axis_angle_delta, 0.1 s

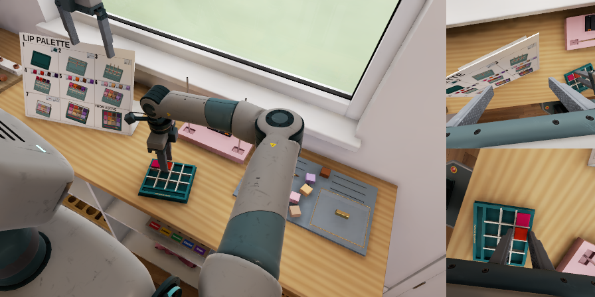R 512 156 39, 0 0 -100, 95 31 0, 35. L 605 458 317, 0 0 -100, 0 -100 0, 128. Base. Camera 42 -243 813, 60 26 -76, 45 -89 6

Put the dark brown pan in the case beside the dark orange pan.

right position: 0.5 -1.5 3.9; rotation: -0.01 0.01 -1.00 4.5
left position: 0.0 0.0 0.0; rotation: 0.95 0.30 -0.03 0.1
base: 0.0 0.0 0.0
